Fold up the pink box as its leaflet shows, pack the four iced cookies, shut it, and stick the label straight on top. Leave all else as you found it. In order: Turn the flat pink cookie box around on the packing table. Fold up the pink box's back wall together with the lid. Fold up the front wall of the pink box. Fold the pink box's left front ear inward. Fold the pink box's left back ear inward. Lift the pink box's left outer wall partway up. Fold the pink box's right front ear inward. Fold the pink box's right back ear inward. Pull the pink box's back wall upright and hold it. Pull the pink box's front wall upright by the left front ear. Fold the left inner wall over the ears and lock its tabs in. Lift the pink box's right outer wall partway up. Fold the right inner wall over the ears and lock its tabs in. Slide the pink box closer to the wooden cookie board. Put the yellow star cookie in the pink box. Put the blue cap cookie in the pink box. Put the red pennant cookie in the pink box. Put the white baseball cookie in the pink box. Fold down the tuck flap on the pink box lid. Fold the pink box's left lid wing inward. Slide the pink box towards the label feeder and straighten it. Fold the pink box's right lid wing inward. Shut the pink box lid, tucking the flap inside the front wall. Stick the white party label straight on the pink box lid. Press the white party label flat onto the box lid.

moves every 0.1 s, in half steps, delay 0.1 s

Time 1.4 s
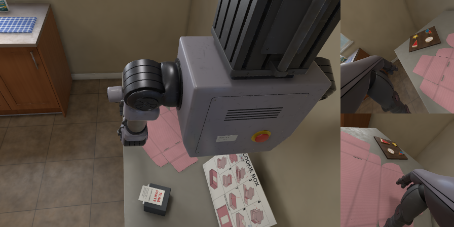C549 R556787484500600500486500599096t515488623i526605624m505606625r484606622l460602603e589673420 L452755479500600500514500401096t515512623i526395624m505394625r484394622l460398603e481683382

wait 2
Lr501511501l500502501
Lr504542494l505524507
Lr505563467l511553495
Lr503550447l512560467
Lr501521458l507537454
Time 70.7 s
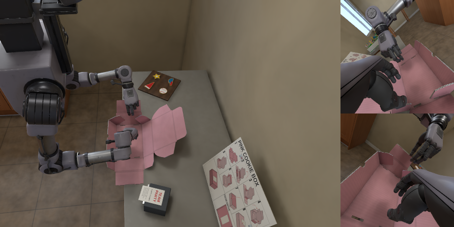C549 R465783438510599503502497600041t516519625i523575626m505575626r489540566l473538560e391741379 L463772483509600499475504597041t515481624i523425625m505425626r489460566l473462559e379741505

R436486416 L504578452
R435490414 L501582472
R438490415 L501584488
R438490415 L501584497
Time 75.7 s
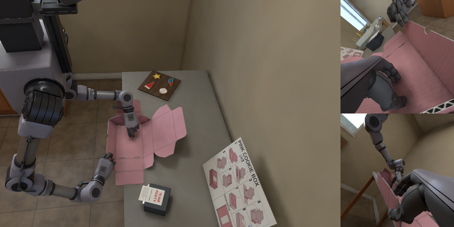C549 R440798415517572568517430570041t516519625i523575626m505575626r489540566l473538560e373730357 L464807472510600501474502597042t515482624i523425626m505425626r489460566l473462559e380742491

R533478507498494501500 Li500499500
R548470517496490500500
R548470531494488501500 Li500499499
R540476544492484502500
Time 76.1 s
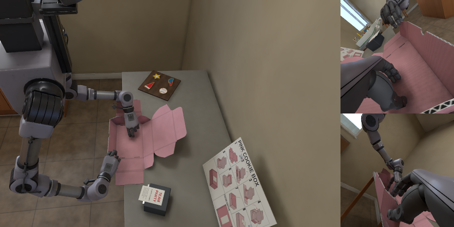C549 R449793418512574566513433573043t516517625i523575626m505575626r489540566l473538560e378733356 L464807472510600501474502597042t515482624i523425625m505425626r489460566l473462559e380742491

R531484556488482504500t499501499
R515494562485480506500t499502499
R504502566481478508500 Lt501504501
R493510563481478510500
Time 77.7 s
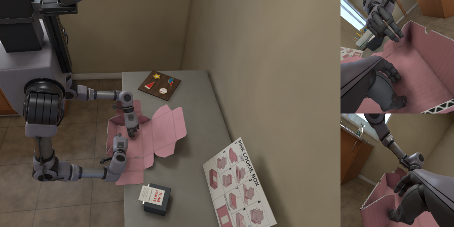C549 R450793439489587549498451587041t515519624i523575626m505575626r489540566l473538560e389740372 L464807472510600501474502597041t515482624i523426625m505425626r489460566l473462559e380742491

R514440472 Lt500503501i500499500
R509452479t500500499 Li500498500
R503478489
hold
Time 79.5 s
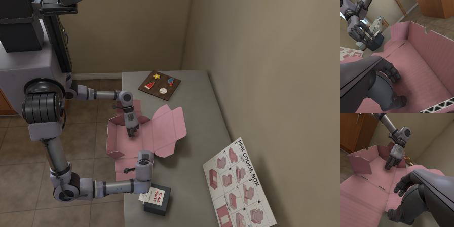C549 R489788408499599512498488599041t515519624i523575626m505575626r489540566l473538560e419736351 L464807472510600501474502597042t515481624i523425625m505425626r489460566l473462559e379742491

R568544483487502498500 Lt502503501i500499500
R560552502495500498500
R543552516
R524548523 Li500499500
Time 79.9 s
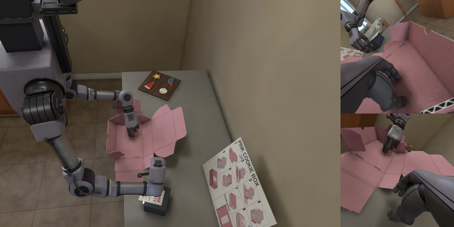C549 R504797403501600502499498600041t515519624i523575626m505575626r489540566l473538560e433735357 L464807472510600500474502597042t515482624i523425626m505425626r489460566l473462559e380742491

R506540531
R498532533 Lt501502502
R494520522
Lt501503501
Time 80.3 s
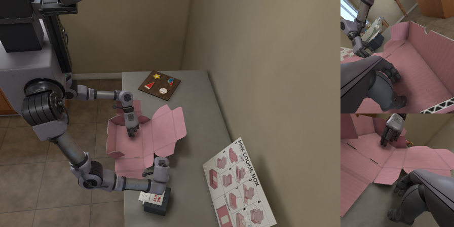C549 R508806409501600502499498600041t515519624i523575626m505575626r489540566l473538560e438735365 L464807473510600501474502597041t515481624i523425626m505425626r489460566l473462559e380742491

hold
Li500501500
Lt501504501
hold
R490498494505500497500
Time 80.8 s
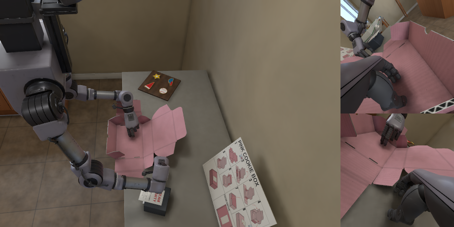C549 R507806410502600502499498600041t515519624i523575626m505575626r489540566l473538560e438736366 L464807472510600501474502597041t515481625i523425626m505425626r489460566l473462559e380742491

R474494487513502491500
R462490480519502485500
R457482480519502481500
R453476489512502475500
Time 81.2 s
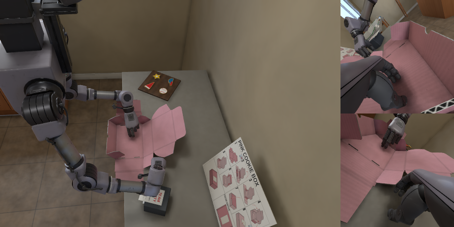C549 R504805408508599510499490599041t515519624i523575626m505575626r489540566l473538560e430737361 L464806472510600501474502597041t515481625i523425626m505425626r489460566l473462559e380742491

R446470502504502473500
R443468517499504473500 Lt500504500
R444472531496504472500
R447480540495502473500 Li500499499
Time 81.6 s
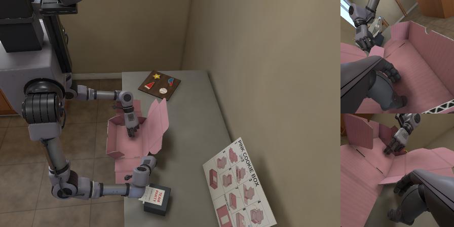C549 R494798409527595514499486599041t515519624i523574626m505575626r489540566l473538560e412738354 L464807472510600501474501597042t515482625i523426626m505425626r489460566l473462559e380742491

R452488549494502476500
R457496555494502476500i500502499
R467504557495502478500 Lt500502501m500500499
R475514559496502480500i500501500 Lt501496501i500502501m500503499r500500499
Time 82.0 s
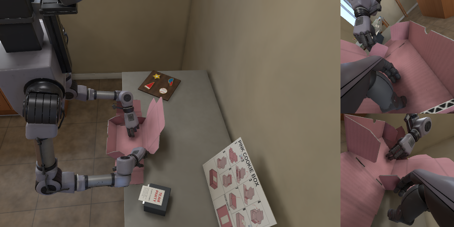C549 R484795420547588508499491600040t515519624i523575625m505574626r489540566l473538560e393739363 L464807472510600501474502597042t515482624i523425624m505425626r489460566l473462559e380742491

R487524560498502483500m500502500 Lt501491499i500504500m500505498r500500497l500500498
R498532556498500488500 Lt501487499i500506500m500506499
R511538549499500489500i500499500m500502499 Lt501489498m500503499r500500497l500500497
R514532534501500493500m500502500 Lt501492499i500506499m500500501r500500497
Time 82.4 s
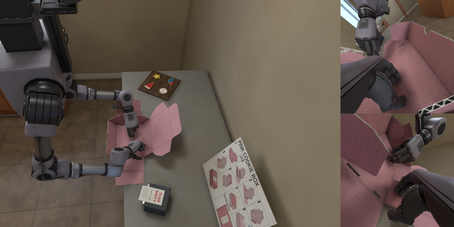C549 R483799431556583506499493600041t515519624i523576625m505574625r489540566l473538560e388740374 L464807473510600500474502597038t514480624i523424625m505430624r489460564l473462558e380742491

R507518512 Lt501494500i500504500m500498501l500500498
Lt501496501m500497501r500500497l500500498
Lt501498501i500502500m500497500r500499498l500499498
Li500501500r500499499
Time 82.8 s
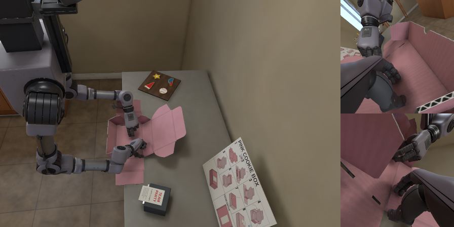C549 R485803436559581506499493600041t515519624i523575625m505576625r489540566l473538560e390740380 L464807473510600500474502597037t514480623i523426625m505429625r489460560l473462555e379742491

R499500498 Lt501499500m500498500r500499501l500499501
Lr500500502l500500502
Lt501500500i500499500r500501503
Lt501499501i500499500l500501502
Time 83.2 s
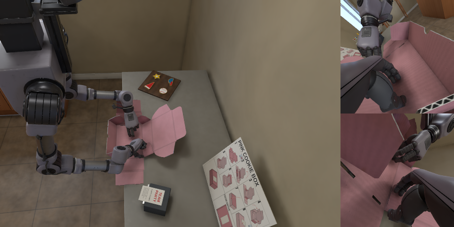C549 R485803436559581506499493600041t515519624i523575625m505576625r489540566l473538560e390740379 L464807473510600500474502597039t514480623i523426625m505426625r488459560l473461555e380742491

Lt501498501i500500501
Rm500499500 Lt501496501m500501500
R500502496 Lt501495500i500502500r500499498l500499498
Lt501496500i500501500
R500500496 Lt501497500
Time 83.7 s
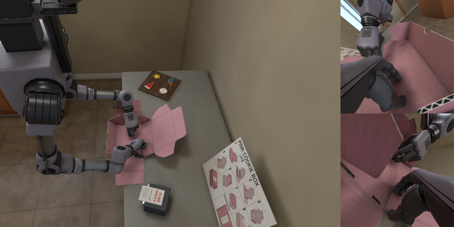C549 R485803436559581507499493600041t515519624i523575625m505575625r489540566l473538560e390740379 L464807473510600500474502597039t514480624i523426625m505427625r489460562l473462556e380742491

R501500497 Lt501498501i500501500m500499500
Lt501499501i500499500r500500501l500501501
Lr500501502l500501502
hold
R494492494t500497500i500503500m500503500 Lm500499500r500500502
